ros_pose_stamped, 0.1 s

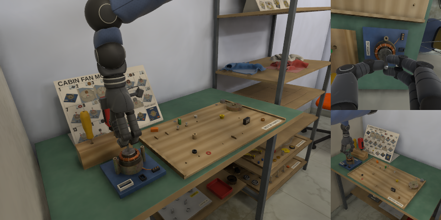R 715 88 121, -4 2 -100, -100 -3 4, 0, tips 0 -13 158, 15 10 161, -15 4 158. Base. Camera 193 267 445, 78 -50 -39, -56 -82 -7
pose: {position: {x: 0.7152, y: 0.0879, z: 0.1210}, orientation: {x: 0.717, y: -0.697, z: -0.021, w: 0.008}}
gripper: {position: 0.0000}
thumb: {thumb_x: 0.0000, thumb_y: -0.0129, thumb_z: 0.1584}
index: {index_x: 0.0152, index_y: 0.0098, index_z: 0.1609}
middle: {middle_x: -0.0152, middle_y: 0.0039, middle_z: 0.1582}
base: {forward: 0.0000, left: 0.0000, turn_left: 0.000}

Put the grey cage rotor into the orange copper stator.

pose: {position: {x: 0.7153, y: 0.0871, z: 0.1188}, orientation: {x: 0.717, y: -0.697, z: -0.021, w: 0.008}}
thumb: {thumb_x: 0.0000, thumb_y: -0.0096, thumb_z: 0.1557}
index: {index_x: 0.0152, index_y: 0.0028, index_z: 0.1569}
middle: {middle_x: -0.0152, middle_y: 0.0038, middle_z: 0.1583}
